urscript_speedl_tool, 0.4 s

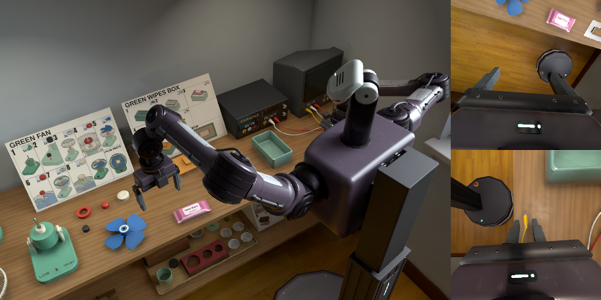R 356 1187 1300, -41 87 -28, -56 0 83, 26. L -242 900 799, 0 100 0, 78 0 62, 110. Base. Camera 1254, -4 67 74, 100 5 0

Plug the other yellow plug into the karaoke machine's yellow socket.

speedl(in_tool([-0.013, -0.004, 0.065, 0.01, 0.02, -0.02]), a=5) # right
rq_move(195) # right
speedl(in_tool([0.000, 0.000, 0.000, 0.00, 0.00, 0.00]), a=5) # left
rq_move(0) # left
set_base([0.000, 0.000, 0.000])
